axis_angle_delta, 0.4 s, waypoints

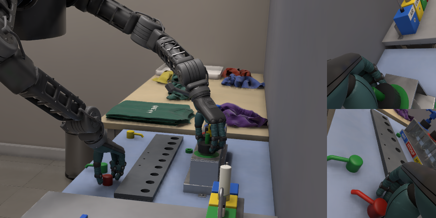R 318 -190 22, 0 0 -100, 50 87 0, 43, tips 15 18 124, 24 76 125, 6 76 126, -10 40 66. L 599 -133 131, 0 1 -100, -75 66 0, 42, tips 15 -17 124, 25 -75 125, 6 -74 125, -10 -43 56. Base. Camera 712 -1510 559, -17 96 -23, 98 19 4

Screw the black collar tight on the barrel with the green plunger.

right position: -0.1 0.0 0.0; gripper: 4.3; thumb: 0.0 -0.1 0.0; index: 0.0 0.0 0.0; middle: 0.0 0.0 0.0; ring: 0.0 0.0 0.0
left position: -0.1 0.0 -0.1; rotation: 0.00 0.01 -1.00 28.4; gripper: 2.8; thumb: 0.5 -4.5 -1.7; index: -0.3 2.4 -0.7; middle: -0.1 2.2 -0.8; ring: 0.0 0.0 0.0
base: 0.0 0.0 0.0
